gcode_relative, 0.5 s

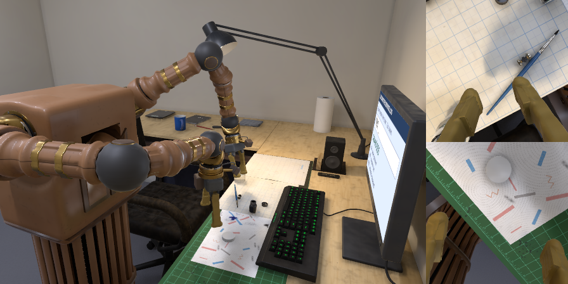R 408 102 879, 0 0 -100, 63 -77 -1, 100. L 386 458 849, 29 -16 -94, -24 -97 9, 36. Camera 695 -581 1350, -36 87 -33, 93 38 0

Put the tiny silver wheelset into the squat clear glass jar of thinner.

T1 G91 G1 X0.0 Y0.0 Z0.3
T2 G91 G1 X12.9 Y-41.7 Z-9.8 A6.4 B12.4 C14.6 S35.5
